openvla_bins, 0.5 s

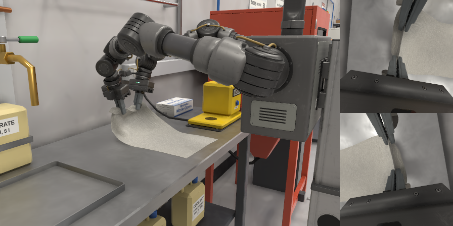R -147 -26 1330, -20 98 -6, -82 -13 55, 3. L -198 -8 1258, 20 85 50, 82 13 -56, 3. Camera 405, 0 -97 -24

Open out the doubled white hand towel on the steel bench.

106 162 151 135 126 136 11 106 162 151 134 127 136 14
